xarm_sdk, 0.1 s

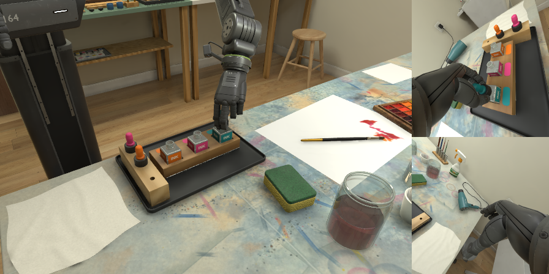R 570 -141 348, 0 0 -100, 100 0 0, 81, tips 13 -10 103, 18 89 104, 3 90 105, -11 90 102, -24 88 86. L 582 225 82, -1 2 -100, -56 83 2, 19, tips 14 -23 105, 20 -55 106, 5 -53 105, -9 -36 47, -18 -35 43. Base. Camera 1002 -169 442, -64 52 -57, 63 77 -1
right.set_servo_cartesian([569.6, -140.7, 347.7, -179.9, 0.1, 90.0])
right.set_gripper_position(850)
right.move_thumb(12.5, -10.4, 103.3)
right.move_index(17.8, 89.0, 104.3)
right.move_middle(3.3, 89.6, 105.3)
right.move_ring(-10.6, 89.9, 102.2)
right.move_little(-23.7, 87.8, 85.8)
left.set_servo_cartesian([582.1, 225.2, 82.0, 178.6, 0.5, -146.1])
left.set_gripper_position(199)
left.move_thumb(13.5, -23.0, 104.6)
left.move_index(19.9, -55.4, 105.8)
left.move_middle(4.7, -53.4, 104.8)
left.move_ring(-8.6, -35.8, 46.8)
left.move_little(-18.1, -34.9, 43.1)
base.move(0.0, 0.0, 0.0)

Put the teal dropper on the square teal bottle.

right.set_servo_cartesian([570.1, -140.8, 347.4, -179.9, 0.0, 90.0])
left.set_servo_cartesian([581.3, 222.9, 80.2, 179.8, -0.1, -175.3])
left.set_gripper_position(44)
left.move_thumb(15.2, -44.4, 97.5)
left.move_index(18.0, -42.2, 101.8)
left.move_middle(4.9, -44.2, 101.0)
left.move_ring(-8.9, -35.1, 47.1)
left.move_little(-17.4, -34.1, 42.8)
base.move(0.1, 0.1, 0.0)
